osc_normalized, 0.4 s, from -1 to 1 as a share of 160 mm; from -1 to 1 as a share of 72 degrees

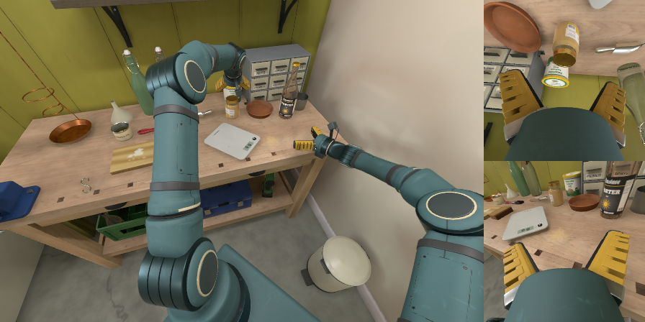R 685 195 92, 17 97 -17, 99 -17 0, 87. L 674 555 190, 36 36 -86, -70 71 0, 87. Camera 72 47 616, 52 39 -76, 60 -80 0

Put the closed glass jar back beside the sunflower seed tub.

done
